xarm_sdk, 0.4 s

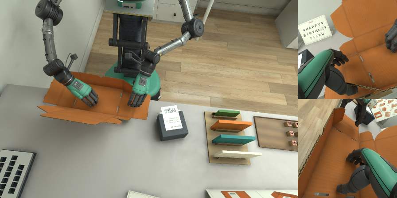R 573 -135 868, 2 -3 -100, 32 95 -2, 76, tips 15 1 124, 21 91 125, 4 92 125, -13 93 121, -27 93 108. L 558 84 891, 15 -34 -93, -99 0 -16, 74, tips 15 -2 124, 21 -90 126, 4 -91 125, -12 -92 122, -28 -93 108. Base. Camera 964 166 1689, -45 1 -89, -9 99 6
right.set_servo_cartesian([573.4, -134.8, 867.8, -178.8, 1.7, 161.6])
right.set_gripper_position(671)
right.move_thumb(15.2, 1.1, 124.4)
right.move_index(21.0, 91.3, 124.9)
right.move_middle(4.1, 92.5, 125.0)
right.move_ring(-12.5, 93.1, 121.2)
right.move_little(-27.1, 92.7, 107.9)
left.set_servo_cartesian([557.8, 83.9, 891.3, -170.1, -19.5, -93.1])
left.set_gripper_position(656)
left.move_thumb(14.6, -1.6, 124.2)
left.move_index(20.9, -90.4, 125.5)
left.move_middle(4.0, -91.0, 125.3)
left.move_ring(-12.2, -91.7, 121.9)
left.move_little(-27.9, -93.0, 107.8)
base.move(0.0, 0.0, 0.0)

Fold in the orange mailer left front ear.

right.set_servo_cartesian([571.3, -136.1, 849.6, -175.9, 0.5, 161.8])
right.set_gripper_position(732)
right.move_thumb(15.2, 1.3, 124.0)
right.move_index(20.9, 90.9, 125.3)
right.move_middle(3.1, 105.8, 126.5)
right.move_ring(-12.4, 93.1, 121.2)
right.move_little(-27.2, 94.4, 107.9)
left.set_servo_cartesian([591.9, 36.6, 905.8, -170.2, -19.5, -92.6])
left.set_gripper_position(641)
left.move_thumb(15.1, -4.2, 124.1)
left.move_index(20.9, -90.9, 125.5)
left.move_middle(4.0, -90.6, 125.2)
left.move_ring(-12.2, -91.9, 122.0)
left.move_little(-27.7, -93.6, 107.3)
base.move(-0.1, 0.0, 0.0)
